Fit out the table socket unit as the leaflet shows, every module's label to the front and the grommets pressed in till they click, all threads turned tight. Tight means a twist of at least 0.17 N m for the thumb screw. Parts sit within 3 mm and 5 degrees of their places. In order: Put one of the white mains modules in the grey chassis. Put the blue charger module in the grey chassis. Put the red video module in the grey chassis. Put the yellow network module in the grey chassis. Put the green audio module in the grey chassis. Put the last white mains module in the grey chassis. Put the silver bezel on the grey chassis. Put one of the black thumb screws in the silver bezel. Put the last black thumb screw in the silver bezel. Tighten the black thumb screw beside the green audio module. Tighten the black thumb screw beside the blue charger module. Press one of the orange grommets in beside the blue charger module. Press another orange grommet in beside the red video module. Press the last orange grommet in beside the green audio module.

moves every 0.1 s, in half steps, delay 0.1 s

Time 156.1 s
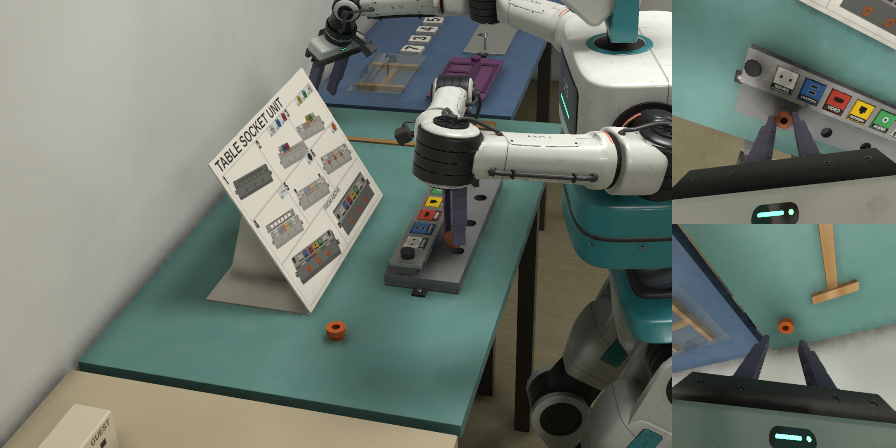C530 R472729801471590533425500433054e564664758 L536730635500600500479500598030e526652561

L503510499
L500510500
L500510500
L500510500
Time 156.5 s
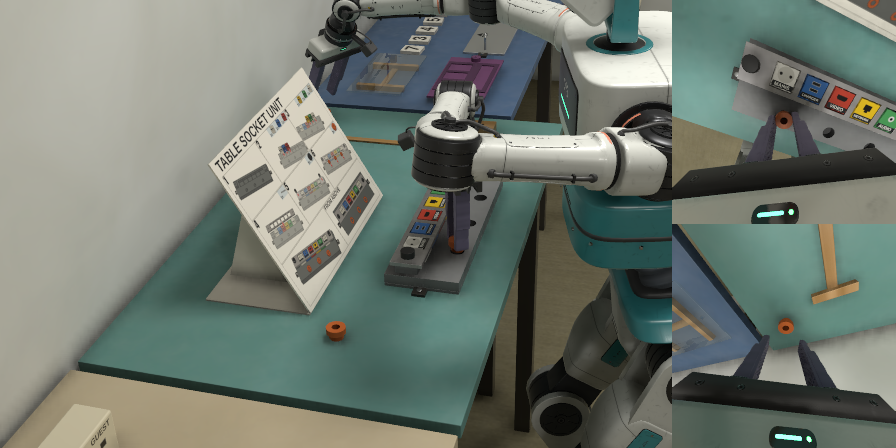C530 R472729801471590533425500433054e564664758 L536733635500600500479500598030e526654562

L500508500
hold
hold
hold
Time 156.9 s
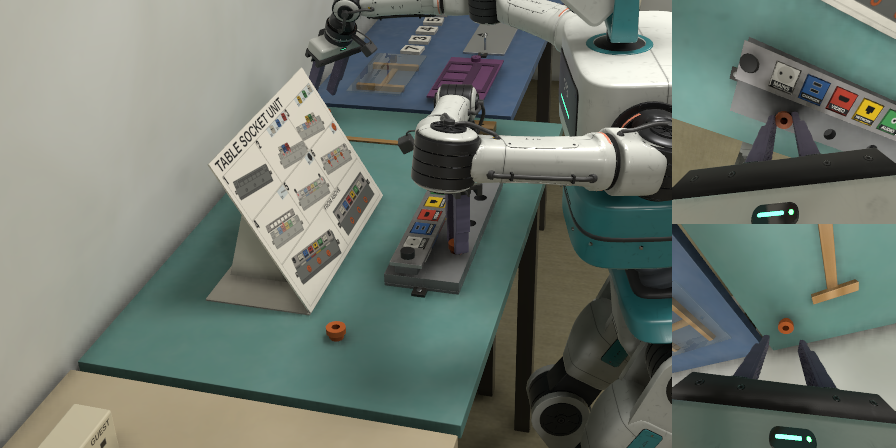C530 R472729801471590533425500433054e564664758 L536734635500600500479500598030e526654562

L500504500
L500510500
L500514500
L500514500
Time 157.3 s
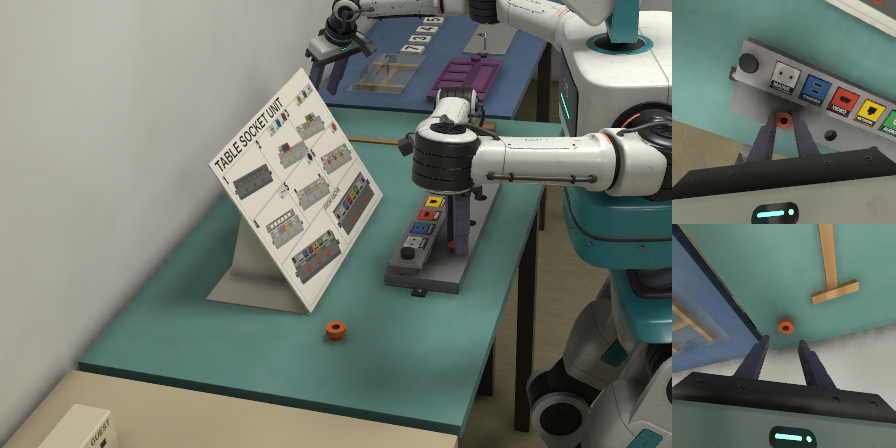C530 R472729801471590533425500433054e564664758 L536735635500600500479500598030e526655562

L500518500
L500524500
L500528500
L500528500
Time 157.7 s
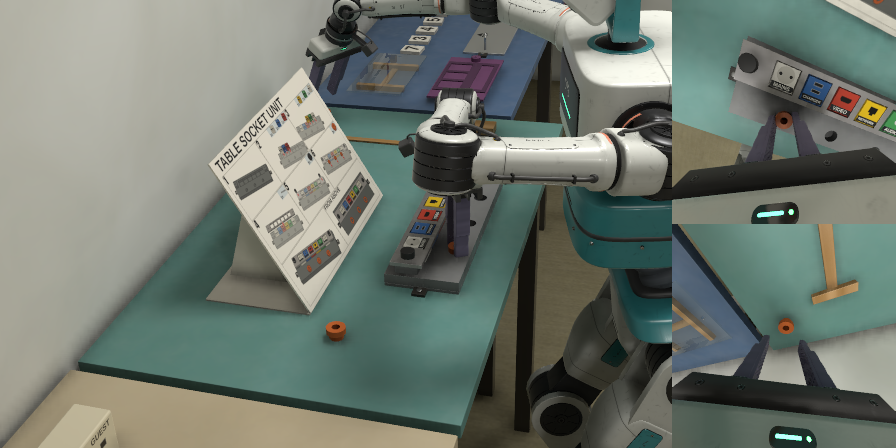C530 R473728801471590533425500433054e564664758 L536736635500600500479500598030e526655562

hold
hold
L502518501
L502508501
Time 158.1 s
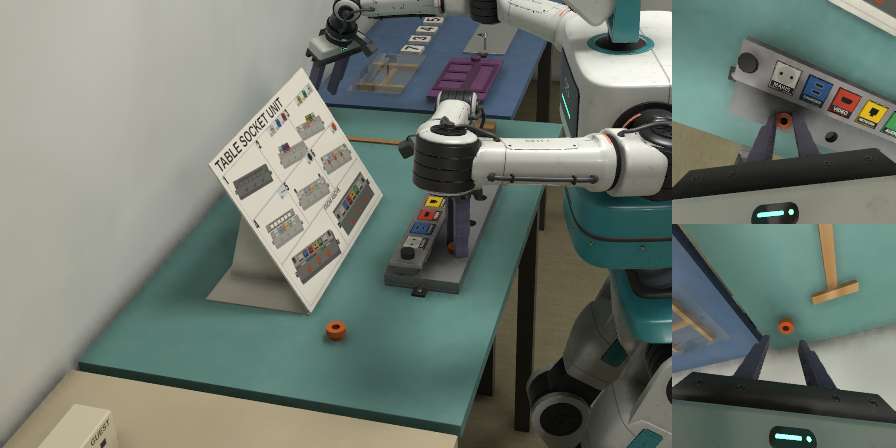C530 R473728801471590533425500433054e564664758 L536736635500600500479500598030e526656562

L502502501
L502496501
L502494501
hold
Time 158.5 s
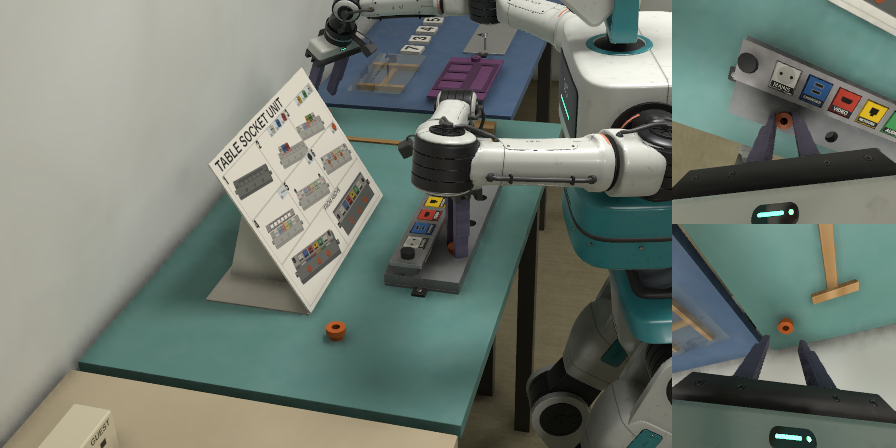C530 R472729801471590533425500433054e564664758 L536736635500600500479500598029e526656562

hold
L500500500
hold
hold
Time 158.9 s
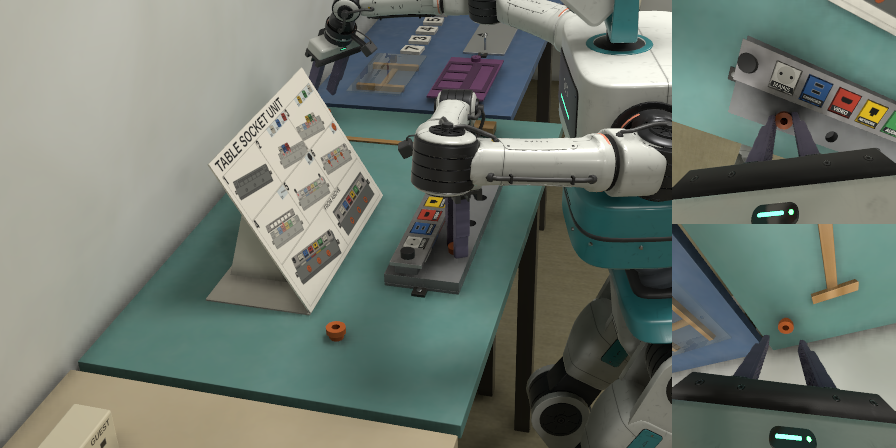C530 R472728801471590533425500433054e564664758 L536736635500600500479500598029e526656562

hold
L500500500500500500514
hold
hold
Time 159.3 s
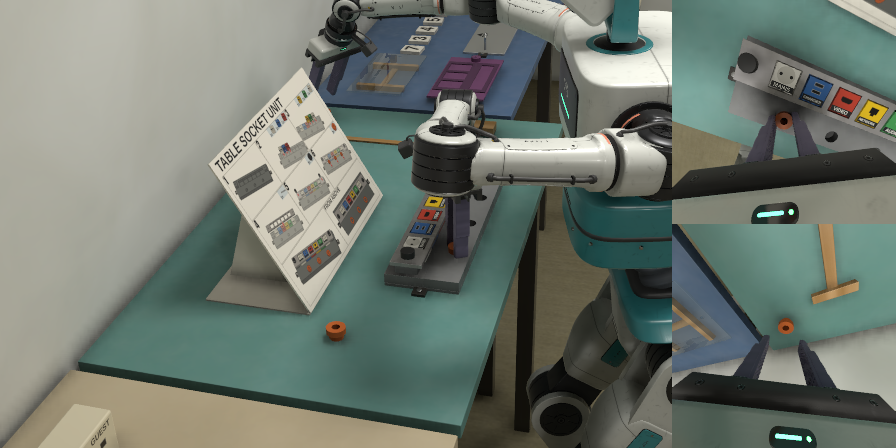C530 R472729801471590533425500433054e564664758 L536736635500600500479500598029e526656562

hold
hold
hold
hold
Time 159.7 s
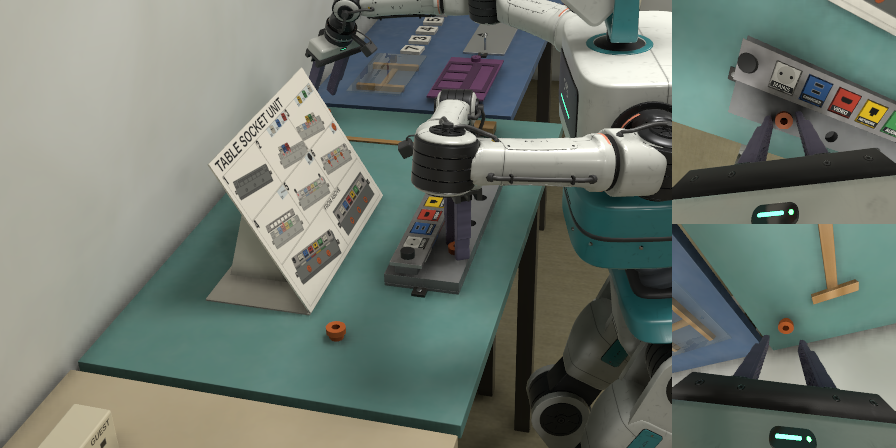C530 R472729801471590533425500433054e564664758 L536736635500600500479500598043e526656562

hold
L502480501
L499460497500498500500
L485442484499494497500
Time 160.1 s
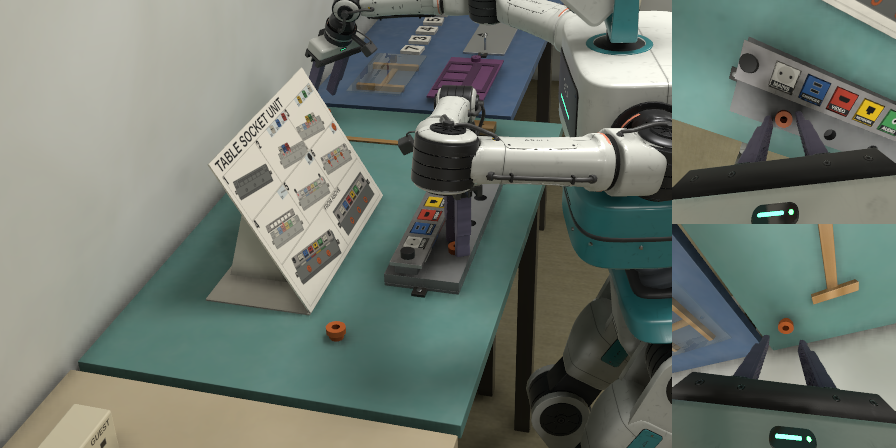C530 R472729801471590533425500433054e564664758 L536733635500600500479500598043e526655562

L466434466500488494503
L442448439503478493500
L424472420504470491505
L416488412504466489500
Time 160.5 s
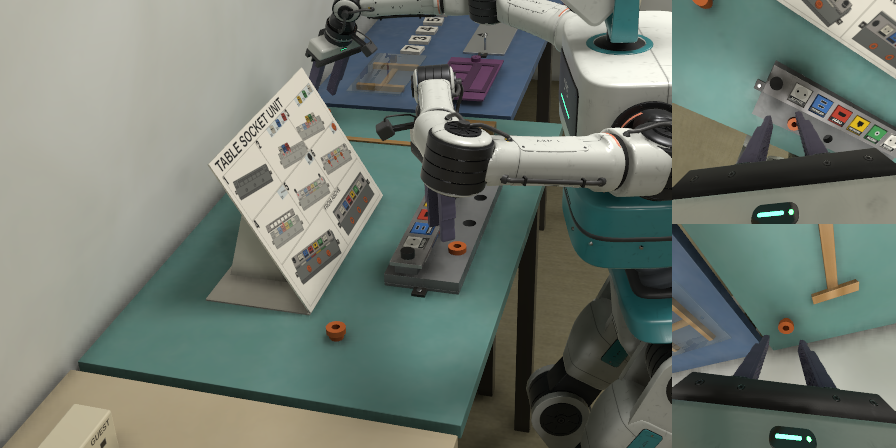C530 R472729801471590533425500433054e564664758 L527721625504600502467500594045e529650552

L412498411504466489503
L411500413504466489500
L411502413505466491500e523512457
L411502413507466492500e519508467
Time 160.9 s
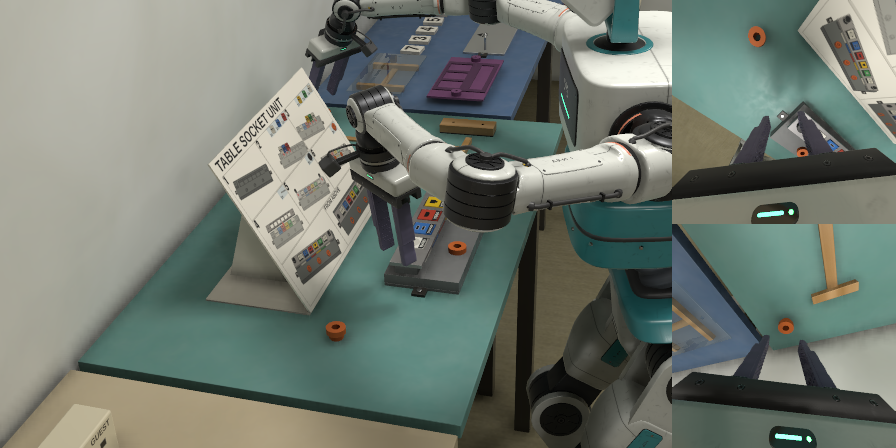C530 R472729801471590533425500433054e564664758 L507720606512599508443501582051e535655536

L411502413507466494504
L420510423505468493500
L432520436504474495500
L452530456503484499500
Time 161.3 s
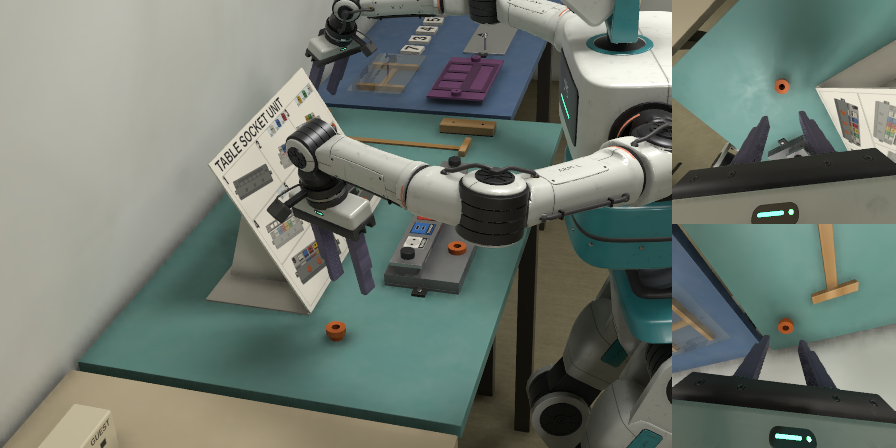C530 R472729801471590533425500433054e564664758 L489722588516597517425501566055e538657531

L474534477502492501500
L490526492500496500500
L496516499
L499508502
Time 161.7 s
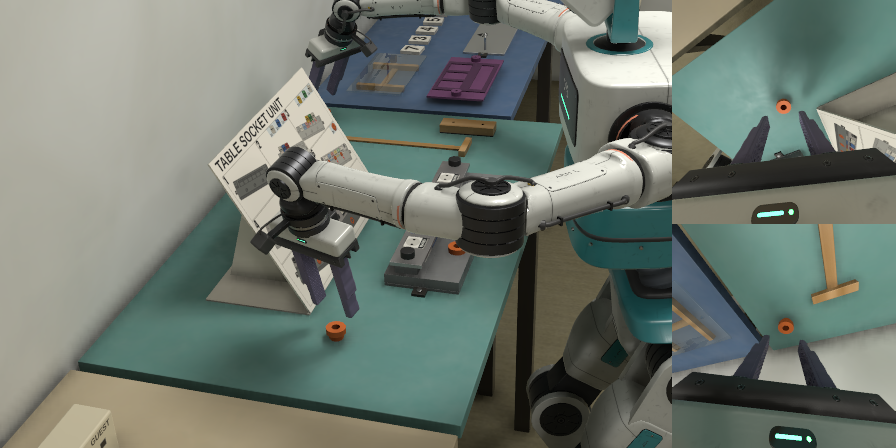C530 R472729801471590533425500433054e564664758 L484728584516597519421501561055e537661531

hold
L500500500
L500500500
hold
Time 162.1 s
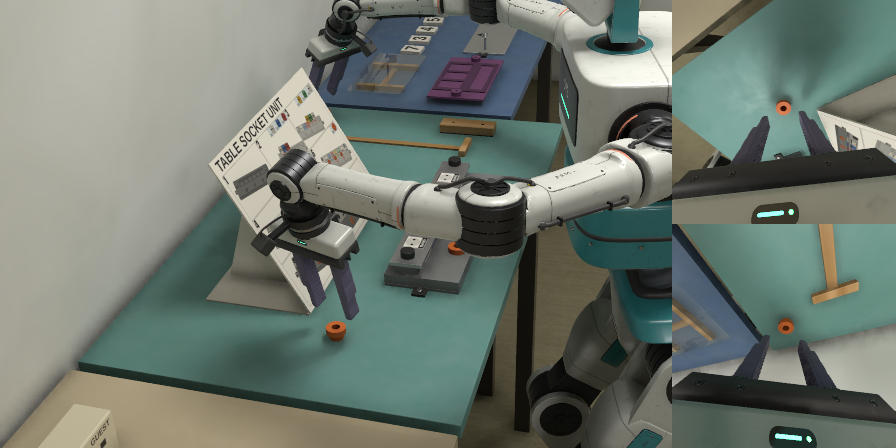C530 R472729801471590533425500433054e564664758 L484729584515597519421501561055e537661531

hold
L500510500
L500522500
L502534501
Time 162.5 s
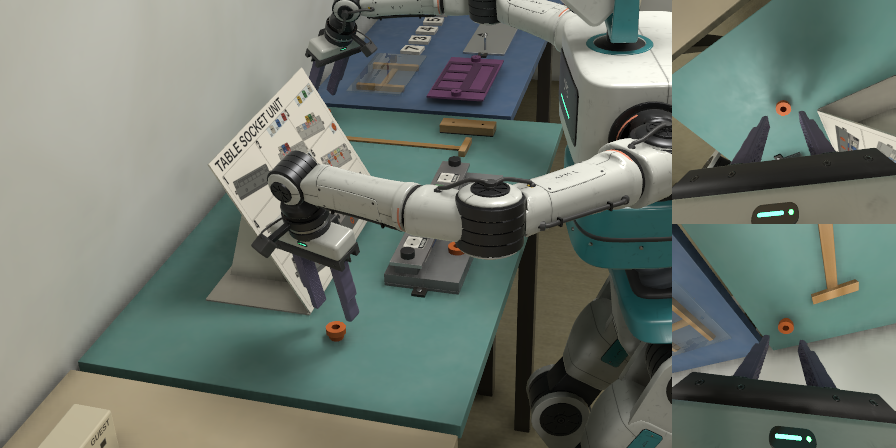C530 R472729801471590533425500433054e564664758 L484730584515597519421501561055e537662531

L502540501
L502534501
L500522500499500502460
L500512500499500502460
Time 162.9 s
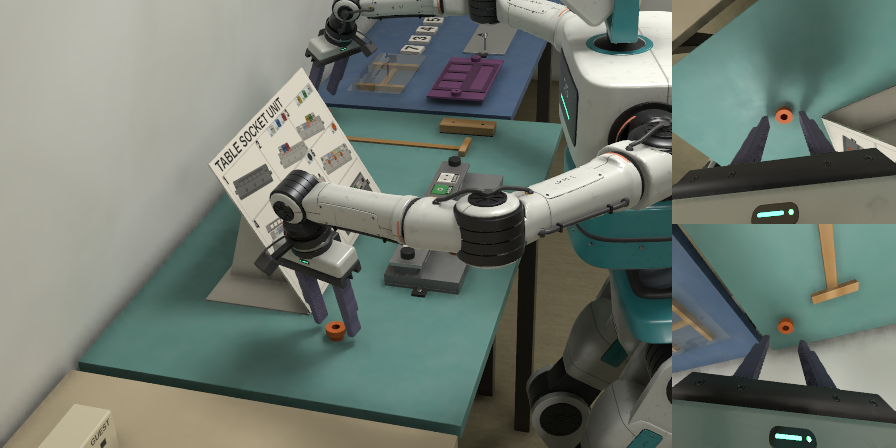C530 R472729801471590533425500433054e564664758 L484737584515597519421501561055e537665531

L500504500500500500460
hold
hold
L499498502500500500464
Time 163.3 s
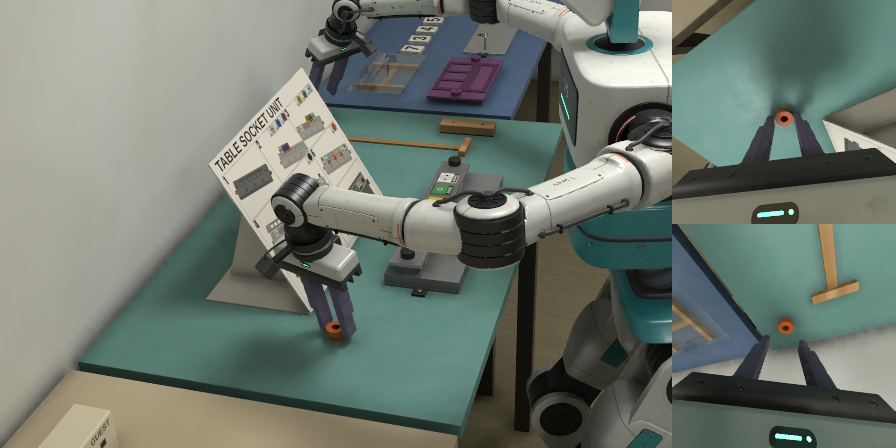C530 R472729801471590533425500433054e564664758 L484738584515597519421500561029e537666531

hold
hold
L500500500
hold
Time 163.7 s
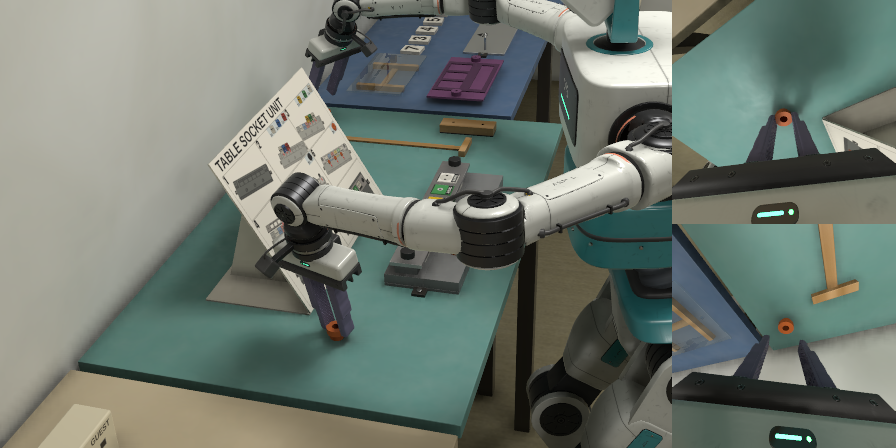C530 R472729801471590533425500433054e564664758 L484738584515597519421500561029e537666531

hold
hold
hold
L500486500
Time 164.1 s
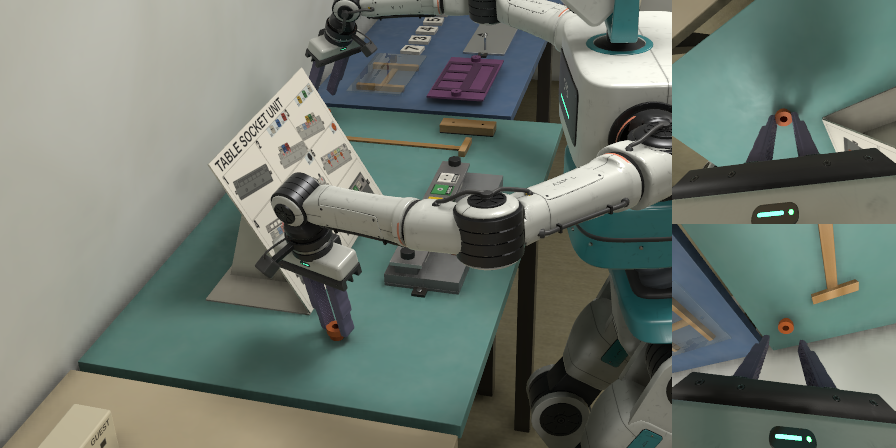C530 R472729801471590533425500433054e564664758 L484738584515597519421500561029e537666531

L502466501
L505440508
L516424519
L536424546e504462500
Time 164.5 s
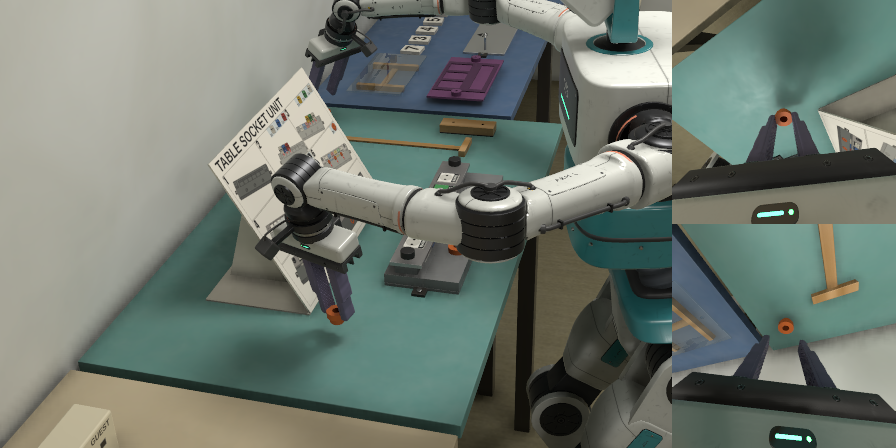C530 R472729801471590533425500433054e564664758 L485729585515597519421500561029e537663531

L556438573e503464503
L569464588e496478511
L573486594e492486516
L575496597
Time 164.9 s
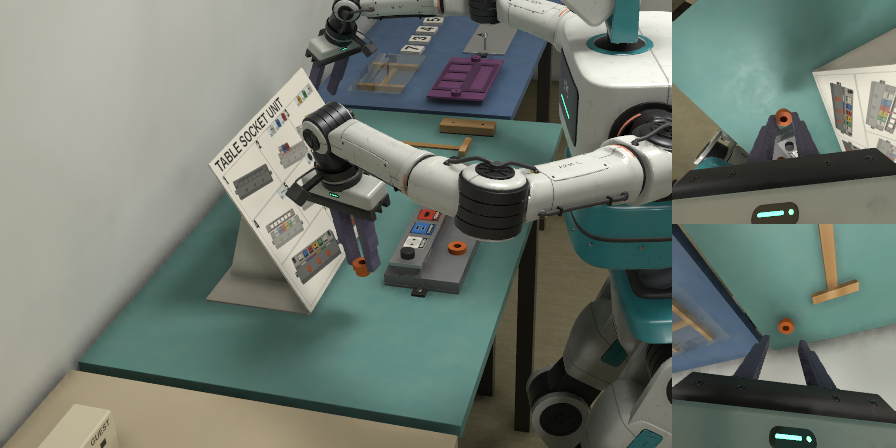C530 R472729801471590533425500433054e564664758 L500718604514597518421500561029e537655533

L576498597503500499500
L576500597
L575500597
L575500597e476486557
